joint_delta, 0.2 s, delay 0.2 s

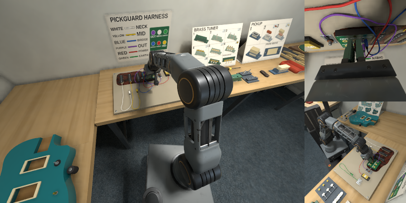R joints -20 23 90 5 39 -10, 589 209 50, 43 22 -88, -45 89 1, 8. Torso joints 353. Base. Camera 14 170 493, 61 3 -79, 4 -100 0

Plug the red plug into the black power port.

R500506503500495500492 B500500500
